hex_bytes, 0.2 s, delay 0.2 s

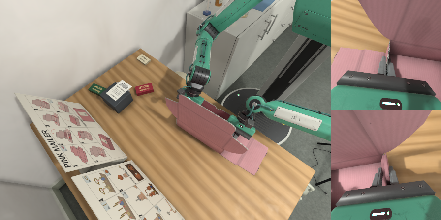R 43 723 379, -33 83 -44, -78 2 62, 20. L 229 733 233, -47 68 -57, -77 -1 63, 2. Base. Camera 770, -5 87 49, 100 6 0

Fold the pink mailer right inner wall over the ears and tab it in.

80480F7F36CB80873A9407FF8077FE800800800FFF800800800
